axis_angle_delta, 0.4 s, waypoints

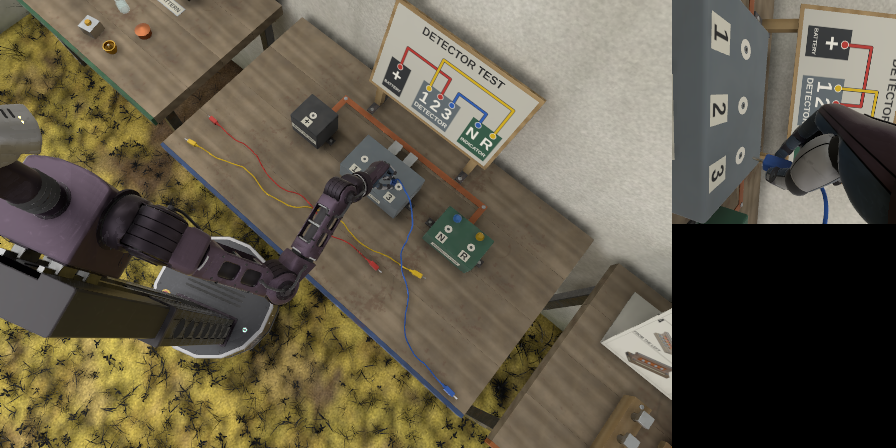R 472 -526 139, 17 -73 -67, 98 16 7, 4, tips 13 27 105, 13 49 105, 5 38 53, -9 36 47, -18 35 44. Base. Camera 24 -537 1204, 25 10 -96, 38 -92 1

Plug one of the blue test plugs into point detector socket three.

position: 1.8 -1.8 -0.6; rotation: -0.55 0.80 0.23 4.6; gripper: 0.0; thumb: 0.1 0.9 -0.3; index: 0.1 -0.9 -0.3; middle: 0.0 0.0 0.0; ring: 0.0 0.0 0.0; little: 0.1 -0.1 0.0
base: 0.0 0.0 0.0
